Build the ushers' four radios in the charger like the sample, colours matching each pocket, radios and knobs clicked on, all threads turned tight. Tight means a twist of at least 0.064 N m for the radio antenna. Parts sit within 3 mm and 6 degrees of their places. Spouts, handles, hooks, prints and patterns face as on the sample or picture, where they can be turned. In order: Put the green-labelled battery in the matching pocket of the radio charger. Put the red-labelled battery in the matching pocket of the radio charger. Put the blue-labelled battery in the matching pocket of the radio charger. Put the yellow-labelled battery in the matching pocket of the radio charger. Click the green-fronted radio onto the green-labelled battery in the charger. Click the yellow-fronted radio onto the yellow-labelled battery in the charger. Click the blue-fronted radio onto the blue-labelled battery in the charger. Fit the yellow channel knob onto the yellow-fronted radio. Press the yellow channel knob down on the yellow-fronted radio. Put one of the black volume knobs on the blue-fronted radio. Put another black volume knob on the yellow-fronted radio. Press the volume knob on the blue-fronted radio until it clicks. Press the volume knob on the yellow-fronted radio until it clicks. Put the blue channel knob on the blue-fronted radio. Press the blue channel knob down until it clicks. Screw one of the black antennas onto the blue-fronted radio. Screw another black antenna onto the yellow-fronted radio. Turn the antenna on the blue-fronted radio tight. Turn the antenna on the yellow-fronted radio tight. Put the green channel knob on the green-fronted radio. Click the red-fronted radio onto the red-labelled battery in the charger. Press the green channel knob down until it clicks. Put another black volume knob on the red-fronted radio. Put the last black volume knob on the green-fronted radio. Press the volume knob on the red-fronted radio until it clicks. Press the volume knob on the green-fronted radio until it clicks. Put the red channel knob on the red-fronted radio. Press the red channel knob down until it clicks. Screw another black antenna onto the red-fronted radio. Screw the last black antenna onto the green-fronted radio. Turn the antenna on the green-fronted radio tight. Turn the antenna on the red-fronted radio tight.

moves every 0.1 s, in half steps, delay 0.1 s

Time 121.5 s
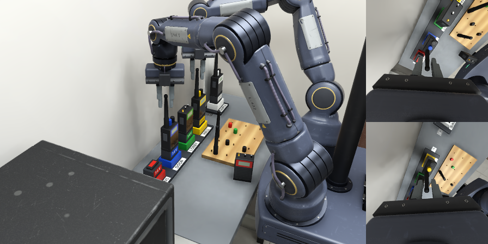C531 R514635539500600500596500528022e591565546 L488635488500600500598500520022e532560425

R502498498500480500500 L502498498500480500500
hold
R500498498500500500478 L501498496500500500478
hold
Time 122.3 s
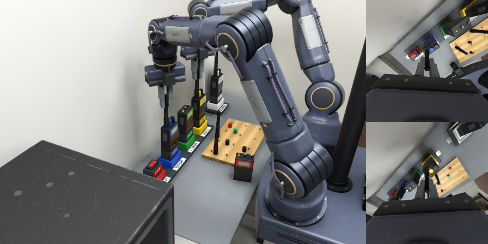C531 R514635539500600500590500544010e591565546 L488635488500600500593500537010e532559425

R502500498500508500500 L500498498500508500500
R502500498502546500500 L500500498500546500500
R502500498502586500500 L502500498500586500500
R502502498500606500500 L502500498500606500500
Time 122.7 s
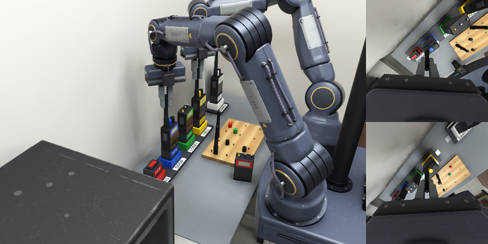C531 R514635539500600500598500522010e591564544 L488635488500600500599500514010e531560424

R502502498500606500500 L500500498500606500500
R502502498500610500500 L500500498500610500500
R502502498500610500500 L500500498500610500500
R502502498500608498500 L500500498500608502500e478512487
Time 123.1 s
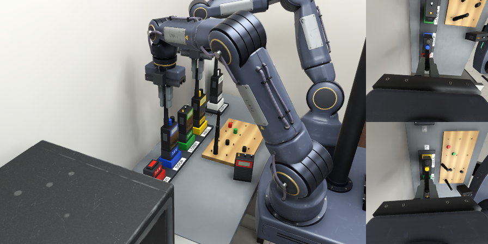C531 R514635539500600500583500444010e592562540 L488635488500600500578500437010e528562422

R502502498500608498500 L500500498500606502500
R502502498500610500500 L500500498500610500500
R502500498500610500500 L500500498500610502500
R502500498500608498500 L500500498500608502500
